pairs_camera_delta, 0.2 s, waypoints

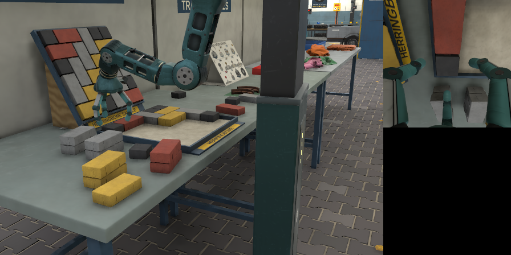R -285 -35 1315, 1 96 29, 53 24 -82, 97, tips 0 -57 152, 50 29 152, -48 28 153. Base. Camera 414, -2 -96 -29

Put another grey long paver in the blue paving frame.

position x=-8 y=-15 z=-20 rotation rx=-0.1 ry=-4.3 rz=-1.3 grip=+1 thumb thumb_x=+0 thumb_y=+0 thumb_z=+0 index index_x=-1 index_y=+0 index_z=+0 middle middle_x=-2 middle_y=+1 middle_z=+0 | base forward=+0 left=+0 turn_left=+0.0
